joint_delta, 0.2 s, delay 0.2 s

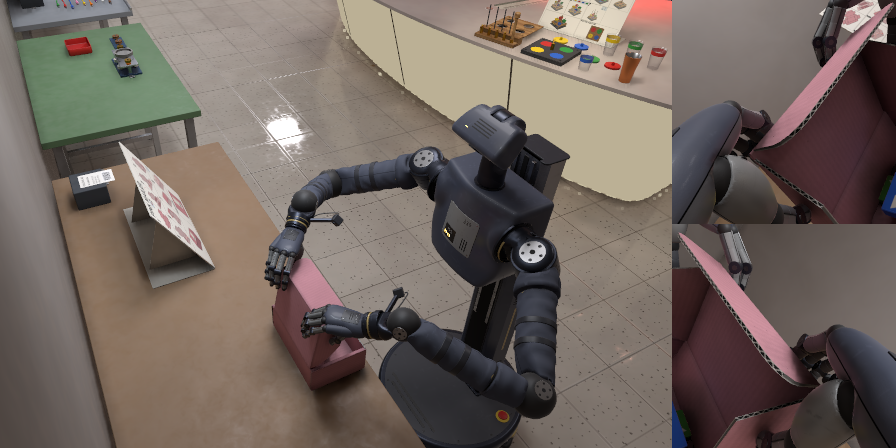R joints 57 43 -45 108 65 -48 6, 598 -82 989, 36 37 -86, 59 62 52, 60, tips 14 10 125, 21 84 126, 4 85 125, -12 87 122, -27 89 109. L joints 62 50 -53 111 66 -42 12, 593 105 987, 37 -36 -86, -62 60 -51, 55, tips 14 -12 125, 20 -83 125, 4 -82 126, -13 -81 122, -27 -82 110. Torso joints 596. Base. Camera 988 879 2045, -37 -67 -64, -89 46 3

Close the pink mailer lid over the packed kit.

R389542540492798609149508t502495500i500502500m500502500r500500500l500500500 L387547533490848630088499t501501500i500502500m500501500r500504500l500502500 B500500500
